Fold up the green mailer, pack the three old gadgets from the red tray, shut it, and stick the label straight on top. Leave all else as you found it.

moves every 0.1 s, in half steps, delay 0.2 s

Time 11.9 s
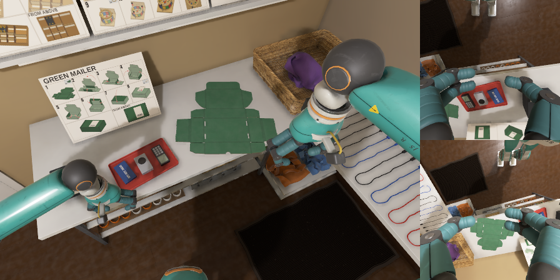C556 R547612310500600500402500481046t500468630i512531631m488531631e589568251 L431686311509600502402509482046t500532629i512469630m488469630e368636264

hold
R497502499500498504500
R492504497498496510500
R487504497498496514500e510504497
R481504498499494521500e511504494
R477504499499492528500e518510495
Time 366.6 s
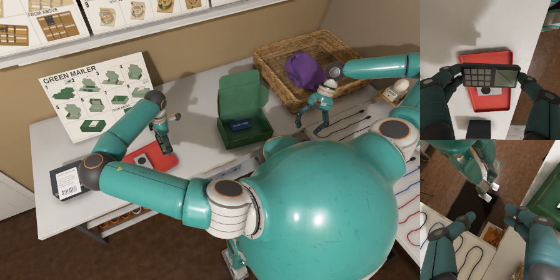C556 R604698394477587456416506555051t500465646i512534646m488533646e679617389 L459705386499600500540500408094t500557646i512445647m488445647e433637316

L567498503498538501500
L567500503498538501500
L565498504498536501500
L565498504498536501500
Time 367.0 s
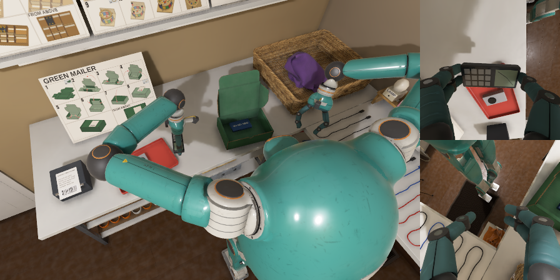C556 R604698394477587456416506555051t500465646i512534646m488533646e679617389 L473705387497600500512500401094t500557646i512445647m488445647e436638323

L566498506498536501500
L569498512500536500500
L572496517499536498500
L573494519499536498500
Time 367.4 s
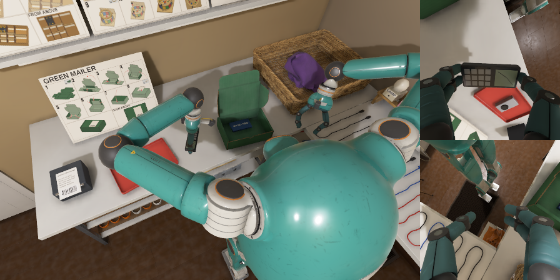C556 R604698394477587456416506555051t500465646i512534646m488533646e679617389 L488705388496600499484499401094t500557646i512445647m488445647e440640332

L574494520499536498500e540500551
L572494521499536498500e542498550
L572494521498538496500e545500549
L573494523500538496500
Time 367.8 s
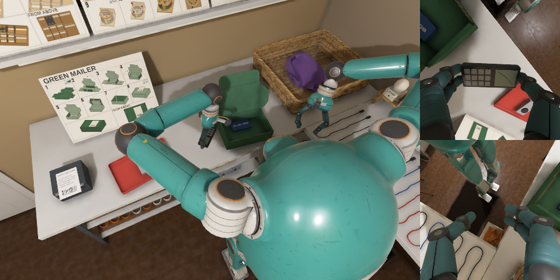C556 R604698394477587456416506555051t500465646i512534646m488533646e679617389 L504704393497600500458499409094t500557646i512445647m488445647e448641343

L574494525501538497500
L569500525499536498500
L564500528499536498500
L562502529500536500500
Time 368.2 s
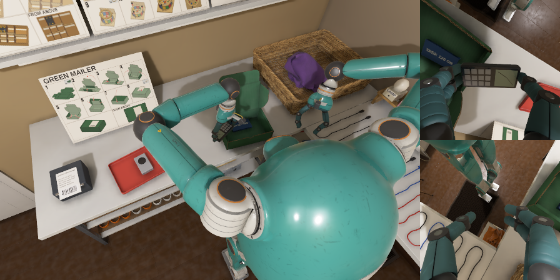C556 R604697394477587456416506555051t500465646i512534646m488533646e679617389 L520703398499600500433499425094t500557646i512445647m488445647e459642354

L563502530502536499500
L561504531501536497500
L561504531499536498500
L560502530500536500500
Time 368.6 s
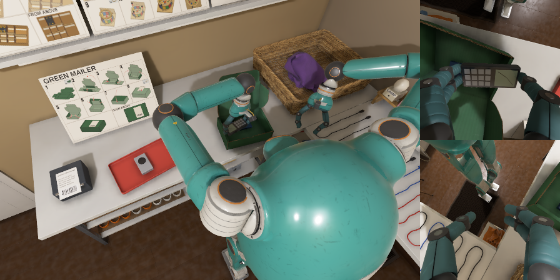C556 R604698394477587456416506555051t500465646i512534646m488533646e679617389 L534704405499600500415499447094t500557646i512445647m488445647e471642362

L557502527502534499500
L535502516502522499500
hold
L498500501
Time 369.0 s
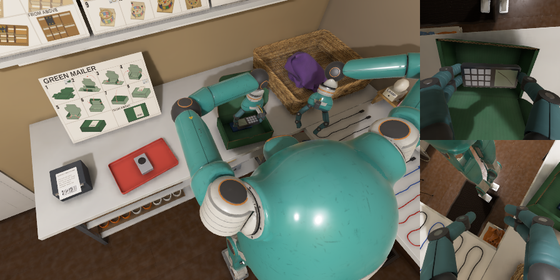C556 R605698394477587456416506555051t500465646i512534646m488533646e679617389 L547704411500600500404500471094t500557646i512445647m488445647e486643369

hold
L499502507
L491520539
L481544568
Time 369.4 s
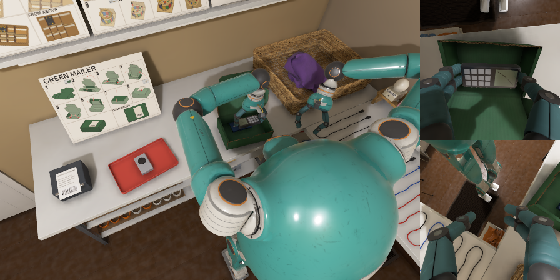C556 R604698394477587456416506555051t500465646i512534646m488533646e679617389 L546705412500600500404500471094t500557646i512445647m488445647e486643369

L482570561e537528506
L488582538e532534501
L495564516
L500536504
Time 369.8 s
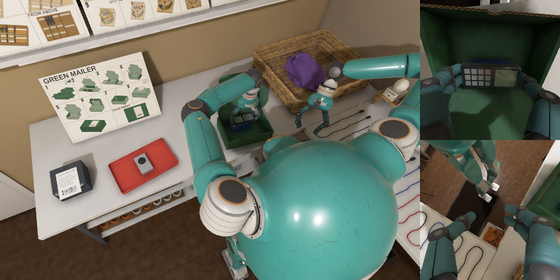C556 R604698394477587456416506555051t500465646i512534646m488533646e679617389 L543716423500600500404500471094t500557646i512445647m488445647e492647370

L500524500
L500522500
L500514500
hold
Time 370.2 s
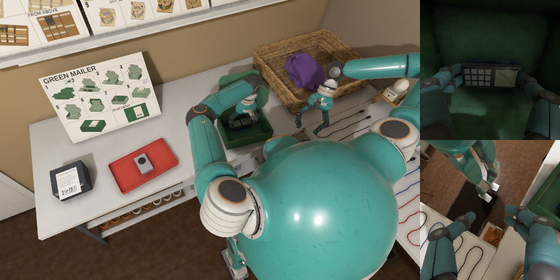C556 R604697394477587456416506555051t500465646i512534646m488533646e679617389 L543725424500600500404500471094t500557646i512445647m488445647e495652369

hold
Lt500487501i500510501m500511501
Lt500496500i500503500m500504500
Lt500501500i500499500m500499500
Lt500502500i500498500m500498500
Lt500503500i500497500m500497500
Lt500504500i500496500m500496500
Lt500505500i500494500m500494500
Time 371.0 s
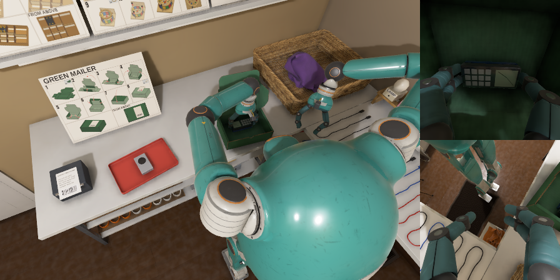C556 R604698394477587456416506555051t500465646i512534646m488533646e679617389 L543726424500600501404500471099t500560645i512443646m488443647e495653369

Lt500503500
hold
hold
hold
hold
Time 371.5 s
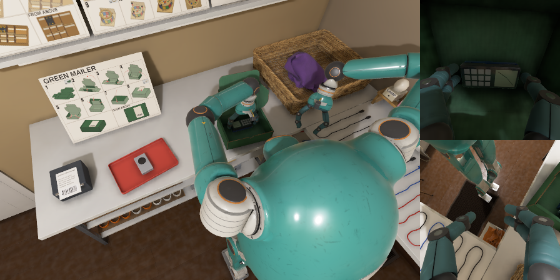C556 R604698394477587456416506555051t500465646i512534646m488533646e679617389 L543726424500600501404500471109t500564645i512437647m488438647e495653369

L501456497t500498500
L503414492t500494501i500503501m500503501
L508408469t500498500i500502500m500502500
L512428444498498501500t500497500i500503500
L496452437498490501500t500494501i500504501m500504501e451474492
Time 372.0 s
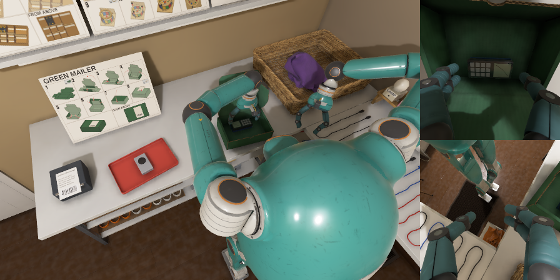C556 R604697394477587456416506555051t500465646i512534646m488533646e679616389 L543714423500600501404500471105t500561646i512438647m488439647e493648369

L475472439499482498500t500501500i500499500m500499500e440484484
L449490450497472499500e433496474
L431498463498466501500m500498499e430500469
L424504467498464501500e430502464
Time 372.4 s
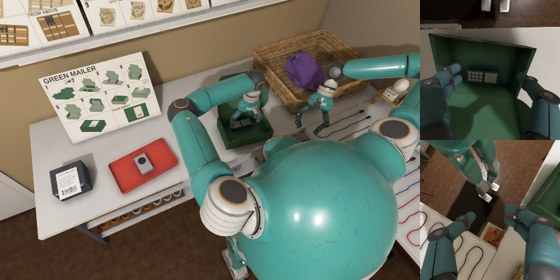C556 R605698394477587456416506555051t500465646i512534646m488533646e679617389 L541704409500600501407500462101t500559646i512441647m488440647e482643367

L424504470500464500500
L424500472500464500500
L424502470497464499500
L424502470498466501500
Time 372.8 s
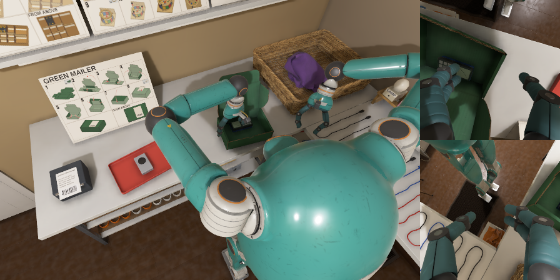C556 R604697394477587456416506555051t500465646i512534646m488533646e679617389 L524705402500600501421500438105t500561646i512439647m488439647e466642359

L424502470500466500500
L424502472500464500500
L425500473500464500500
L425502478498466501500
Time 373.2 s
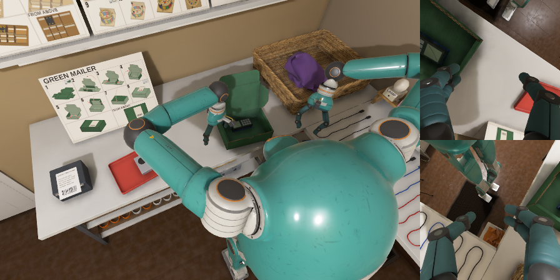C556 R604698394477587456416506555051t500465646i512534646m488533646e679617389 L507705395500600501441500419105t500562646i512439647m488439647e453643348

L425502481498466501500e461486450
L424502483500464500500
L424502483500464500500
L422502484500464500500
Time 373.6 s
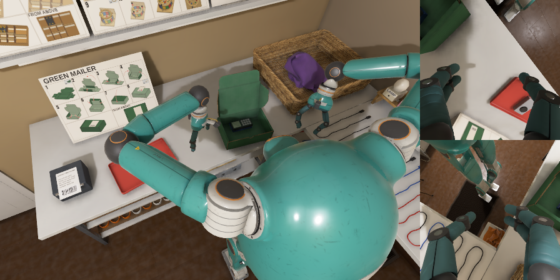C556 R604698394477587456416506555051t500465646i512534646m488533646e679617389 L491705390500600500464500407105t500562646i512439647m488439647e443641336

L423502486500464500500
L424502483500464500500
L423500481500464500500
L423500481500466500500
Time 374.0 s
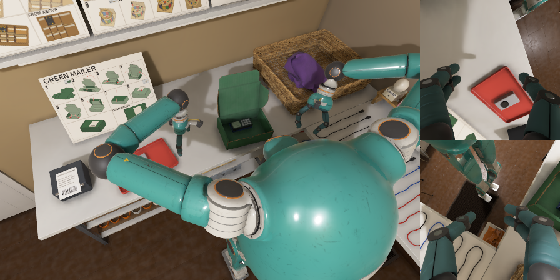C556 R604698394477587456416506555051t500465646i512534646m488533646e679617389 L474706387500600500491500400105t500562646i512439647m488439647e436639325

L423502477500466500500
L422500475500464500500
L420498476498464501500e490478458
L421500478498464501500
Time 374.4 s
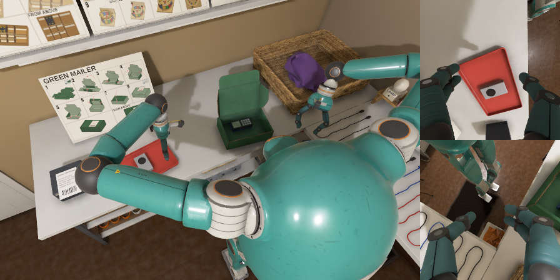C556 R604698394477587456416506555051t500465646i512534646m488533646e679617389 L457706382501600500518500402105t500562646i512439647m488439647e432636314

L423500477501464502500
L424502474501464502500
L427498477501468502500
L455498487500480500500
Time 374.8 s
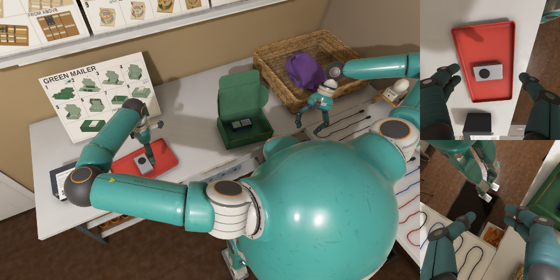C556 R604698394477587456416506555051t500465646i512534646m488533646e679616389 L439706376500600500544500410105t500562646i512439647m488439647e430633305

hold
hold
hold
L499534498498500501500t500498500i500503500m500503500
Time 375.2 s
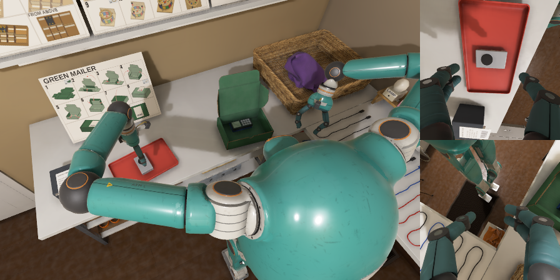C556 R604698394477587456416506555051t500465646i512534646m488533646e679617389 L431705374500600500555500417105t500562646i512439647m488439647e430631301

L496568497498498501500t500495500i500502500
L495582498500496500500t500498500i500502500
L496574500501496502500t500497500i500502500m500503500
L499554498t500493501i500505501m500506501
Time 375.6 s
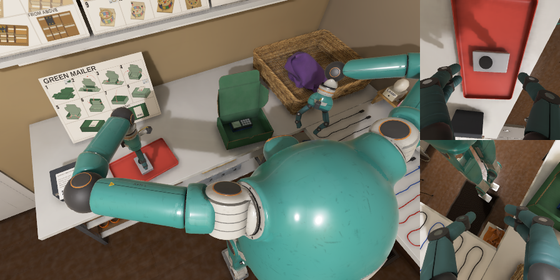C556 R604698394477587456416506555051t500465646i512534646m488533646e679617389 L431715374500600499556500417100t500559646i512441647m488441646e430635302

L499534498t500501500i500501500m500502500
L499526498m500498500e501506506
L500524500
L501512502m500498500
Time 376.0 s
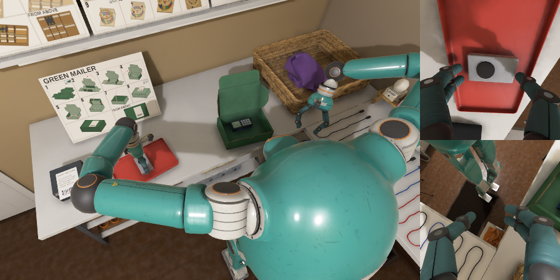C556 R604697394477587456416506555051t500465646i512534646m488533646e679616389 L430726373499600499558500418095t500556646i512443647m488445647e430641304

L500504500
hold
hold
Lt500494500i500504500m500505500
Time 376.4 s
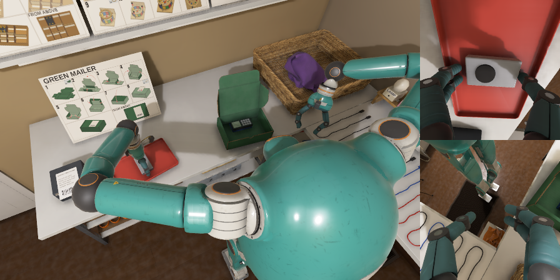C556 R604697394477587456416506555051t500465646i512534646m488533646e679617389 L430728373499600500557500418099t500559646i512442647m488442647e430642305

hold
Li500505500
Lt500502500i500505500m500505500
Li500505500m500505500
L500500500t500503500i500505500m500505500
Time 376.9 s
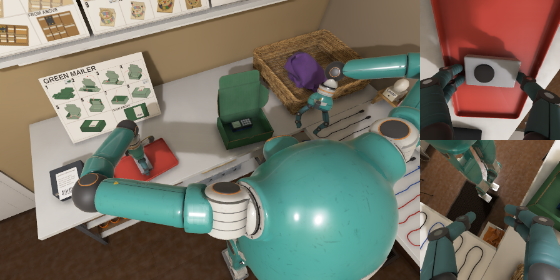C556 R604698394477587456416506555051t500465646i512534646m488533646e679617389 L430728374499600500557501418091t500554646i512444647m488447647e430642305

Li500506500m500505500
Li500506500m500505500
Li500506500m500505500
Li500506500m500505500
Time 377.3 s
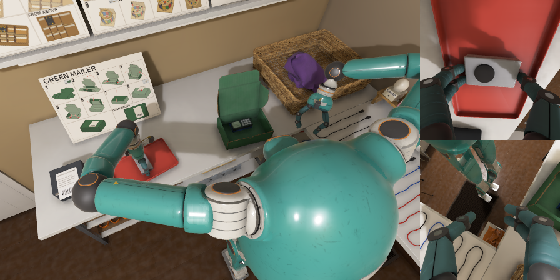C556 R604698394477587456416506555051t500465646i512534646m488533646e679617389 L430728373499600500557500418090t500557646i512449646m488451647e430642305

Li500506500m500501500
Li500506501
Lt500493500i500502500m500502500
Lt500485500i500506500m500507500
Lt500479499i500512499m500512499
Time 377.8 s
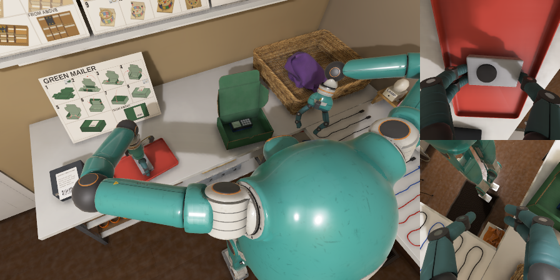C556 R604698394477587456416506555051t500465646i512534646m488533646e679617389 L430728374499600500557500418086t500558646i512455647m488454647e430642305

Lt500479500i500515499m500515499
L500478500t500479500i500517499m500517499
L498436501
L502404504
L509398504
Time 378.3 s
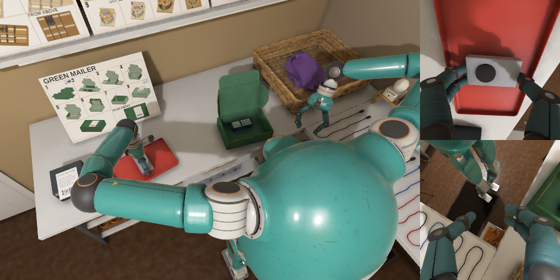C556 R604698394477587456416506555051t500465646i512534646m488533646e679617389 L430725373499600500557500418082t500554645i512455646m488455647e430641304

L526422507499508498500
L549462513499524498500
L566490518499532498500
L574498520500534500500
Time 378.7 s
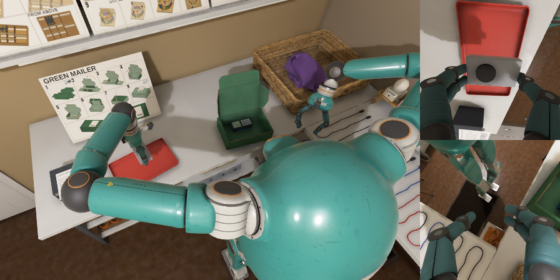C556 R604698394477587456416506555051t500465646i512534646m488533646e679617389 L436706375499600500550500414082t500555645i512455647m488455647e430632303

L576498521500536500500e508506537
L578500520499536498500e509506543
Re496494502 L579502522499536498500
L578504520500536500500
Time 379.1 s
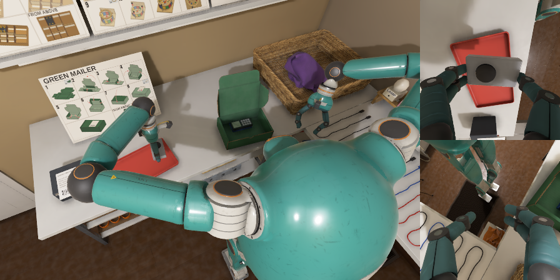C556 R604697394477587456416506555051t500465646i512534646m488533646e679617389 L451706379499600500529500404082t500555645i512455647m488455647e431634308

L576498521500536500500
L577502519499534498500
L578500520500534500500
L576498521500536500500
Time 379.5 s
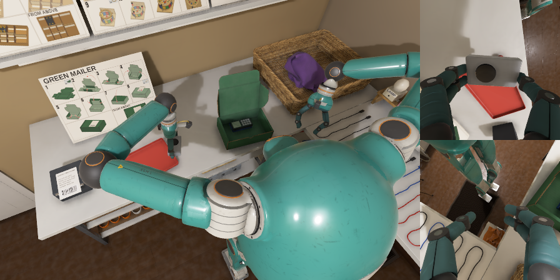C556 R604698394477587456416506555051t500465646i512534646m488533646e678616389 L470706384500600500499500400082t500555645i512455647m488455647e434638320

L574494520499536498500
L574492520499534498500
L574492520502534499500
L574492520502534499500
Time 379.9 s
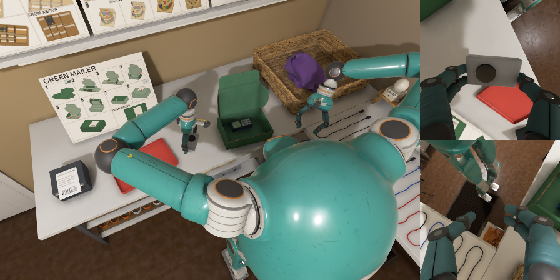C556 R604698394477587456416506555051t500465646i512534646m488533646e678616389 L485706389500600499475499403082t500555645i512455647m488455647e438640329

L576490521499536498500e539498554
L576490521499536498500
L575490522500534500500
L572494521500534500500
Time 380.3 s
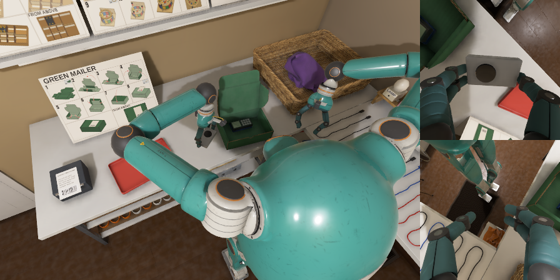C556 R604697394477587456416506555051t500465646i512534646m488533646e678616389 L501704394500600500450500413082t500555645i512455647m488455647e446641341

L571498524502534499500
L572500526502534499500
L573502528500534500500
L574504529500536500500
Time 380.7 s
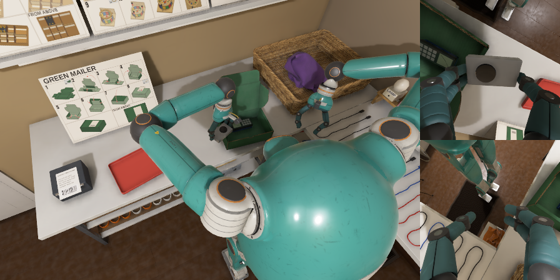C556 R604698394477587456416506555051t500465646i512534646m488533646e678616389 L517703399500600500429500429082t500555645i512455647m488455647e457642352

L574506529500536500500
L574504529500534500500
L574504529500534500500
L573504528500534500500e572494530
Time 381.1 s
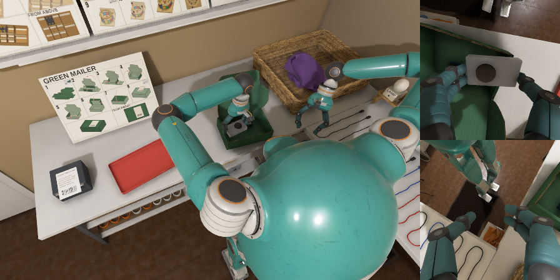C556 R604698394477587456416506555051t500465646i512534646m488533646e678616389 L533704405500600500413500451082t500555645i512455647m488455647e471643362

L556504521500528500500
L525500509
L505500502
hold
